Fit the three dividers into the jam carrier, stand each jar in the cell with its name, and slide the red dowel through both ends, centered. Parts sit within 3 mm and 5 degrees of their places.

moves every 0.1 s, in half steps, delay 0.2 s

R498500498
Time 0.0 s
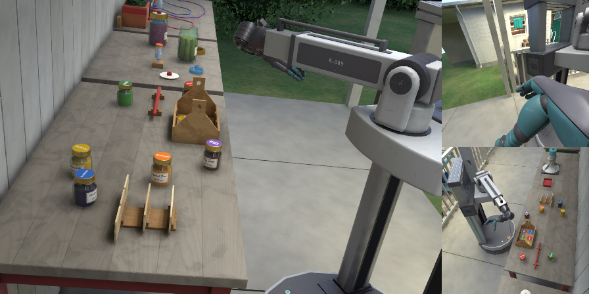C527 R578628665536568564589495455093t515490622i521603619m504605623r487605619l472601598e552596626

hold
Ri501500500r500493502l500498501
R500498498i502500500m501500500r500464501l501481507
Rm502500500r501442485l504457503
Rm502500500r503439464l509440482
Ri501500500r504462462l509452467
Rr503484472
Rr501497490l502495487
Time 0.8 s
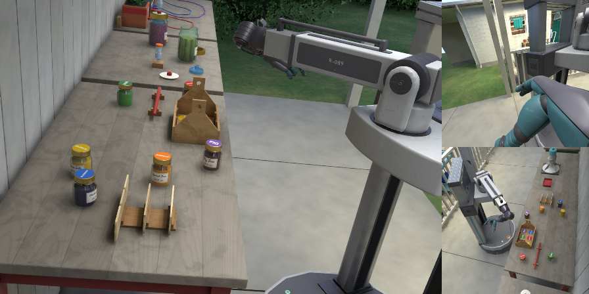C527 R578628665536568564589495455093t515490622i523603619m506605623r490539598l477547595e552596626

Rr500499494l502498494
R492496503504496499500t500504500i500497501m500496500
R481492510510490498500t500507500i500494502m500493500
R468484516518484499500t500510500i500491503m500490500
R459478522524478498500t500511500i500492502m500489500r500500499
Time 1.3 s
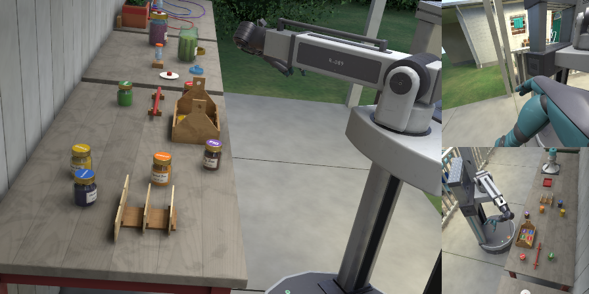C527 R577627666535567566590495456093t515492622i524602620m506603623r491532579l482532571e551596625

R453474523526474497500t500511500i500491502m500489500
R447474522528470497500t500511500i500491501m500489500
R442472519528468495500t500510500i500490501m500489500
R440472515526468495500t500507500i500489500m500489500
R437472510526470495500t500506500i500489500m500489500
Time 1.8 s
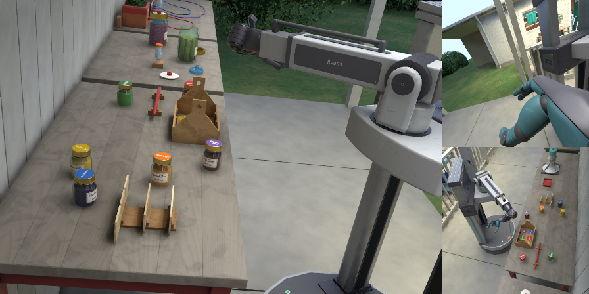C527 R563620673518547586598500480060t515510622i524586623m506584623r491532578l482532571e546597618

R434472506526468495500t500505500i500489500m500489500
R431474503524466496500t500506500i500490500m500489500
R428476497522466496500t500507500i500495500m500495500
R425476491521466494500t500507500i500494500m500496500
R424478488521466494500t500507500
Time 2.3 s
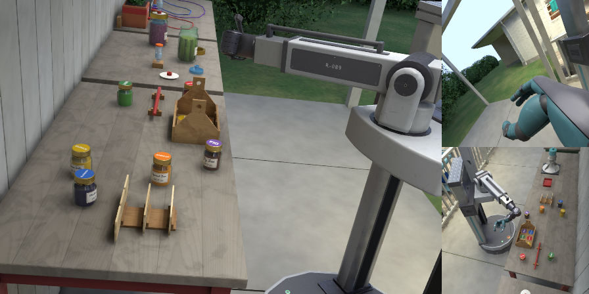C527 R545612675492527596600497509035t515520622i524570623m506568623r491532578l482532571e542600610

R421480482521466494500
R418480476519464492500t500505500
R420482472517464493500t500505498i500497499m500497499
R419486468517464493500t501513496i499493499m500493498r500499496l501500497
R418490462517464491500t500501500i500501500m501500500r500500499l501500500
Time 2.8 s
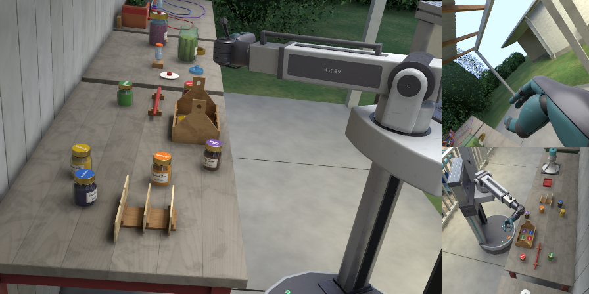C527 R523606671464512592592487538023t515528622i524565623m506566623r491532578l482532571e538604601

R416490454517462491500
R416492451515462491500m500504501r500500501
R417494446514462489500i500501500l500501501
R418496440514462489500
R419500434514462489500
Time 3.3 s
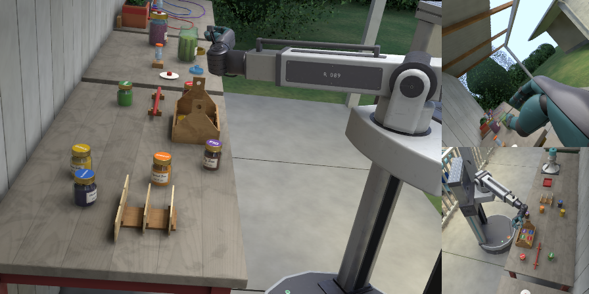C527 R502604660439505579576475560021t515530622i524566623m506566623r491531578l482532570e535608593

R420502431512464488500
R422504429512464488500
R425506422512462488500
R426508418512462486500
R429508415512464486500
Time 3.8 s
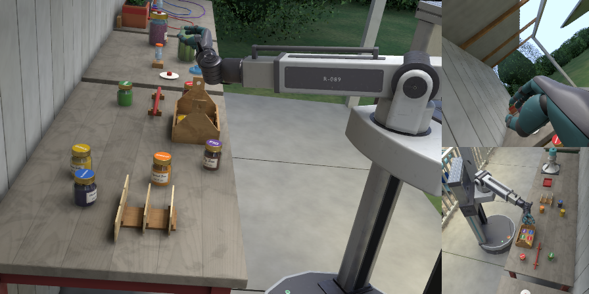C527 R478604639415505552546459579022t515529622i524566623m506566623r491531578l481533570e532611584

R433510411512464486500
R436512408512464486500
R440514407511464484500
R444516407511464484500
R448516404511466484500
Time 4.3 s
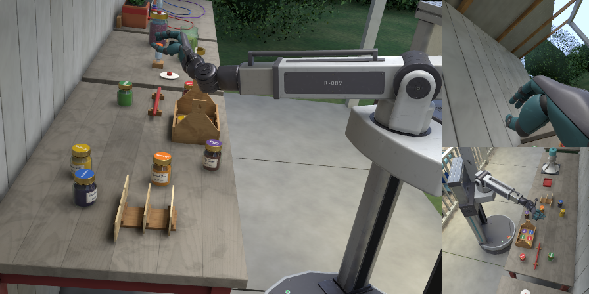C527 R460608615404514524513446583022t515529622i524566623m506566623r491531578l481533570e529613575

R454516403511466482500
R457518400511466482500
R461518399513466481500
R463520397513468481500
R466520394514468479500
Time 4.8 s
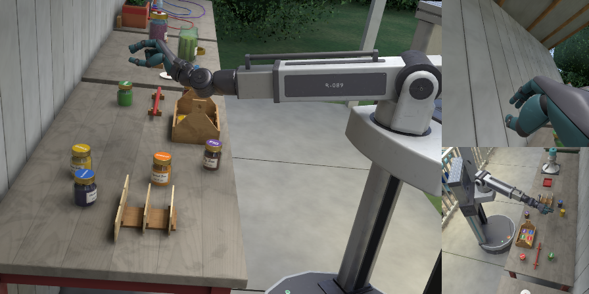C527 R449613591404527500483439578022t515529622i524566623m506566623r491531578l481533570e526613566

R470520396514468479500
R477520397514468479500
R481520398516470479500
R485520399518472476500
R490522400518472476500
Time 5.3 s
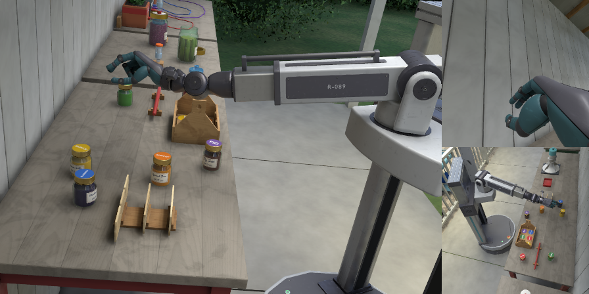C527 R442619563414546478451436560022t515529622i524566623m506566623r491531578l481533570e523610556

R493522406520474476500
R497520405522476476500
R500520411522478476500
R504520414524480475500
R507520419526482475500
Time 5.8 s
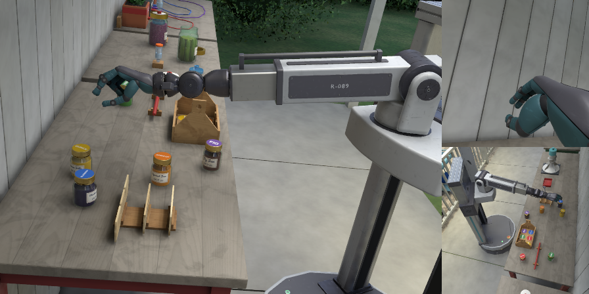C527 R441627536435570471425442531022t515529622i524566623m506566623r491531578l481533570e519605545

R511522427526484475500
R514524430525486473500
R520524431525488471500
R526528432523490469500
R530530433520492468500
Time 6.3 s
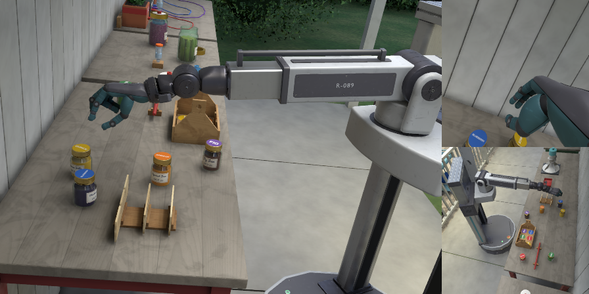C527 R445634516457589483409458508022t515529622i524566623m506566623r491531578l481533570e516599530

R534538433518494466500
R541550433516494465500
R540566442514494465500
R535582457510494468500
R525580473507496474500
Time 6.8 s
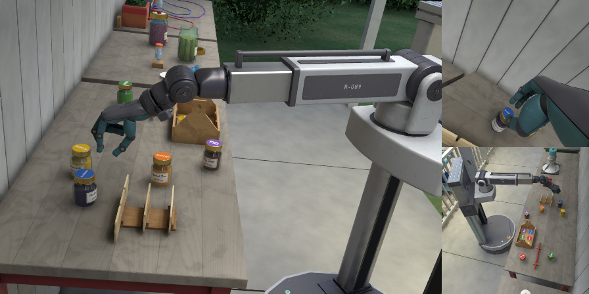C527 R456646499487599497401487498022t515529622i524566623m506566623r491531578l481533570e514598512

R513564492503498485500
R504540499501500494500
R500516500
R500502500500500498500
hold
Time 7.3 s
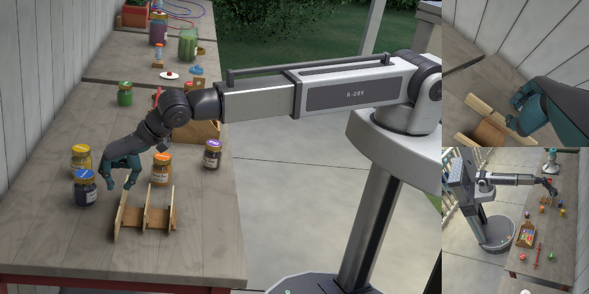C527 R461660496500600500400500496022t515529622i524566623m506566623r491531578l481533570e512606508

hold
R501510504
R504526509
R504536511
R503540508502502500500
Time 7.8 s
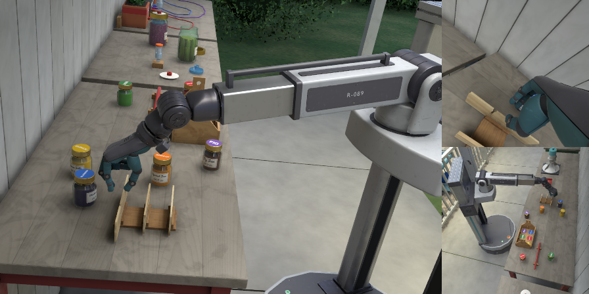C527 R461663497500600500400500496022t515529622i524566623m506566623r491531578l481533570e512608509

R501538506
R500534502500500498500
R500524502
R498510500500500500500
hold
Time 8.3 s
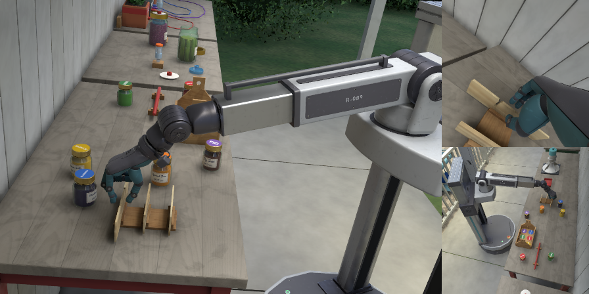C527 R462672498501600500400501496022t515529622i524566623m506566623r491531578l481533570e513616510

hold
Rt500501500i500501500
Rt500504500i500497500m500496500
Rt500505500i500496500m500495500
Rt500505500i500496500m500495500
Rt500504500i500495499m500495500
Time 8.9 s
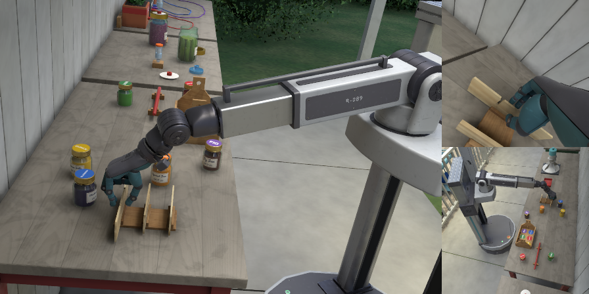C527 R462672498501600500400501496016t515532622i524564623m506563623r491531578l481533570e513616510

Rt500504500i500495499m500495500
Rt499504500m500495500
Rt499504500i500499500m500495500
Rt500504500i500499500m500495500
Rt500500499i500497499m500499500
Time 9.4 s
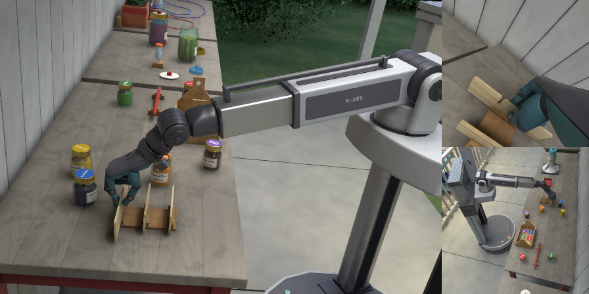C527 R462672498501600500400501496004t515538622i524558622m506556623r491531578l481533570e513616510

Rt500500499i500496499
hold
Ri500498499
Ri500501500m500498499
Rt501506498i499499500m500496498r500500498l501500499
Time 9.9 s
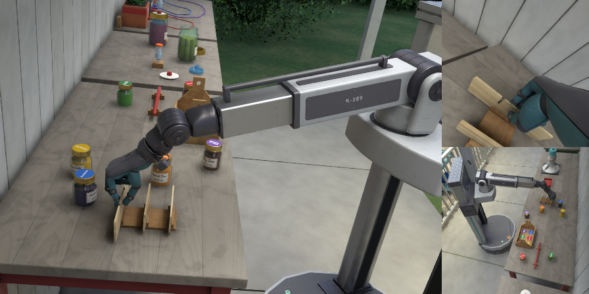C527 R462672498501600500400501496003t515537622i524554621m506555623r491531578l481533570e513616510

Rt501511496i499496499m500494497r500499496l501499496
Rt502512495m499494497l502499496
R500486502t501511496m499494497r500499496l502499496
R499462506i499496499r500499496l502500496
R502448532500504500500r500499496l501500496
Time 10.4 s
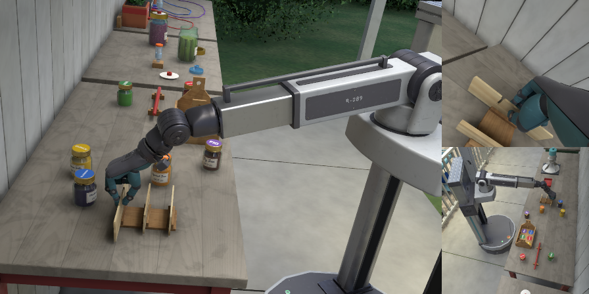C527 R462670498501600500400501496000t515539621i524554621m506554623r491530574l483531565e513615510

R504450566500508500500r500499496l501499496
R507454590500510500500r500499496l501499496
R508460600500510500500r500499496l501500496
R507462604500510500500r500499496
R508462606500510500500r500500496l500500498
